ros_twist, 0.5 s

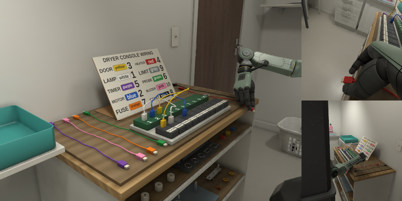R 363 -391 861, -2 34 -94, 100 2 -2, 16, tips 19 32 149, 21 81 150, 8 52 89, -13 48 79. Base. Camera 1537 -23 1267, -72 -62 -32, -65 76 0

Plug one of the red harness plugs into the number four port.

twist: {linear: {x: 0.001, y: -0.008, z: -0.006}, angular: {x: 0.00, y: 0.00, z: 0.00}}
gripper: {position: 0.016}
thumb: {thumb_x: 0.000, thumb_y: 0.000, thumb_z: 0.000}
index: {index_x: 0.000, index_y: 0.000, index_z: 0.000}
middle: {middle_x: 0.000, middle_y: 0.000, middle_z: 0.000}
ring: {ring_x: 0.000, ring_y: 0.000, ring_z: 0.000}
cmd_vel: {linear: {x: 0.000, y: 0.000}, angular: {z: 0.000}}
